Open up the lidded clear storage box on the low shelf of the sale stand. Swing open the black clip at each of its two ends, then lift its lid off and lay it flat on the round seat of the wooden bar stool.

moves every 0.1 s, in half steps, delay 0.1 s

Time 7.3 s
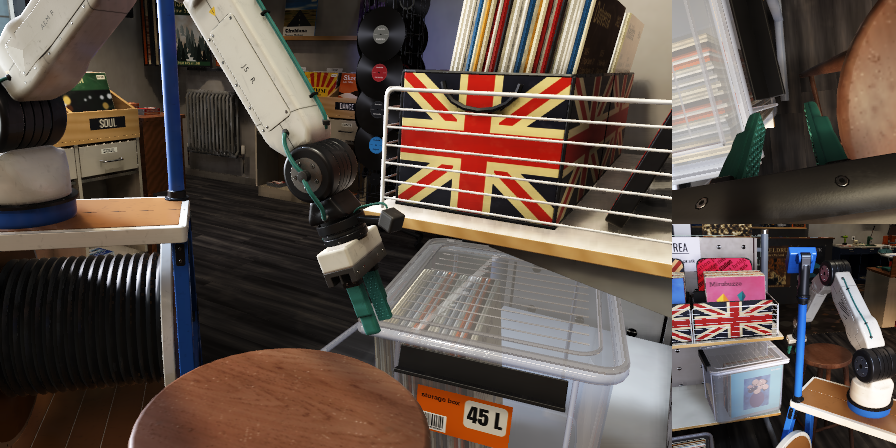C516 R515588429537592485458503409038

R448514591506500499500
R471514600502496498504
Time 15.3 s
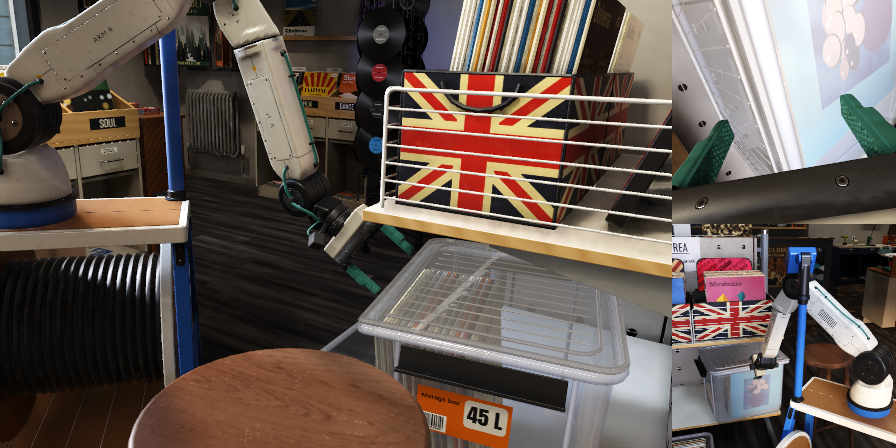C516 R530595496575557468447582523100

R534528485
R537534484
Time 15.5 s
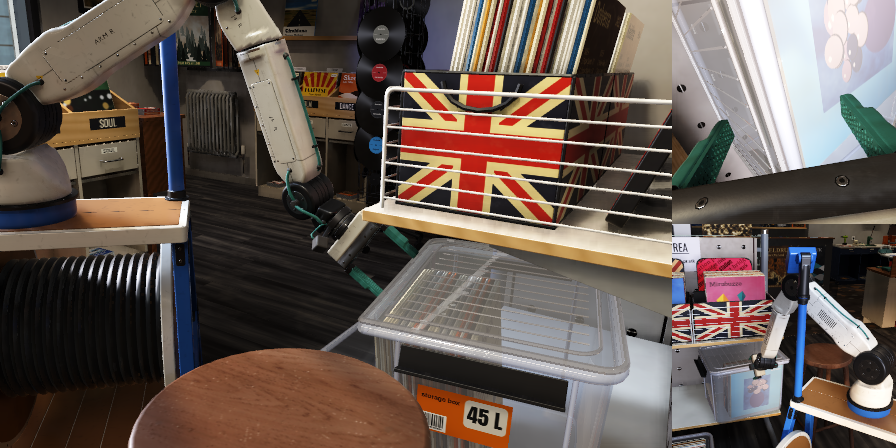C516 R533597494575557468447582523100

R529528488
R518518494498500498500
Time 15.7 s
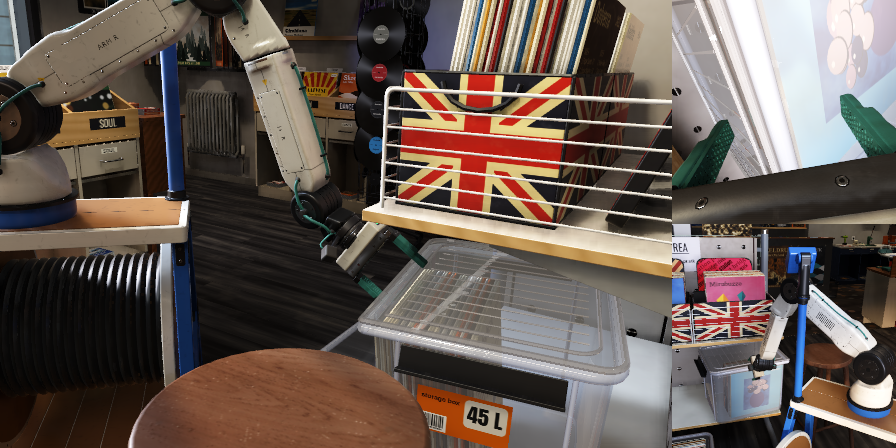C516 R537601493575557468447582523100

R505512497499500496500
R496508501494500488500
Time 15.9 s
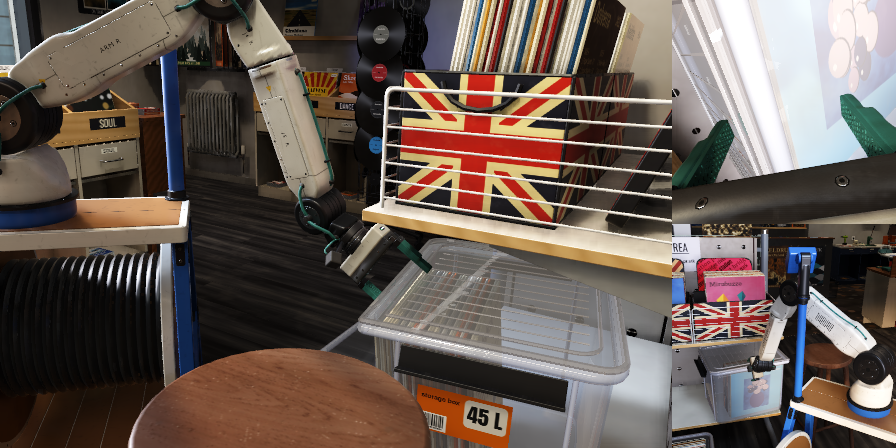C516 R538602492576556467448583522100

R487510505490500479500
R477512511489500475500
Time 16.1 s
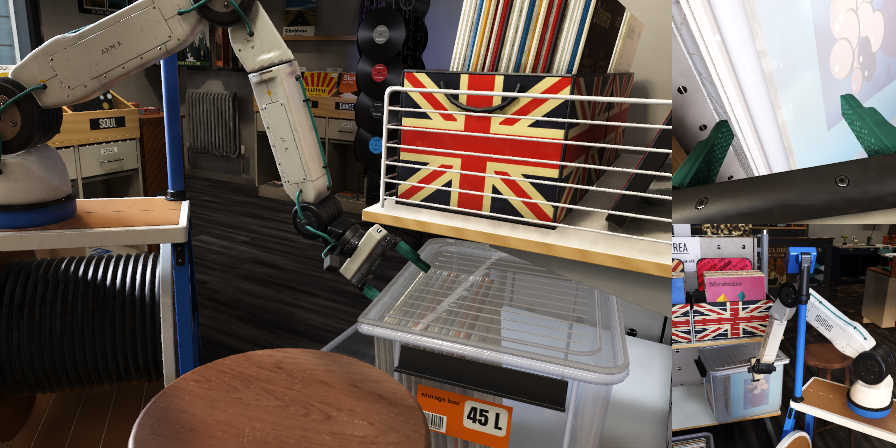C516 R538603492579550466454586520101

R473510512489500475500
R471510512489500475500
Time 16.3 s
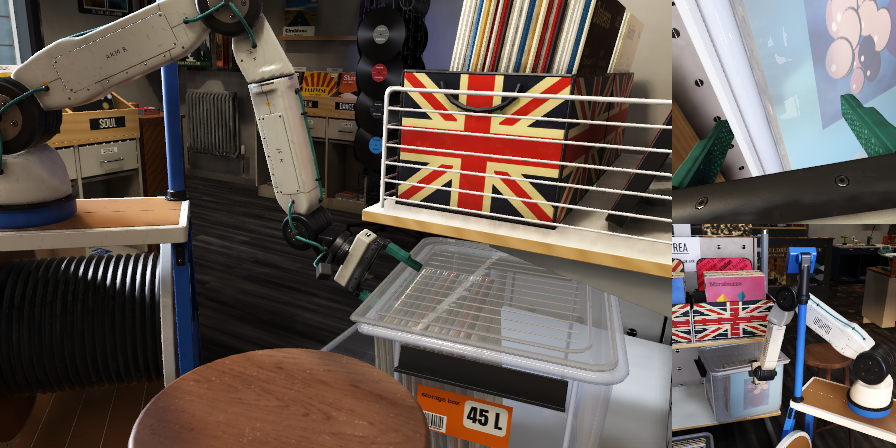C516 R535603494584540464463592516101

R471508512489500477500
R475506509490500481500
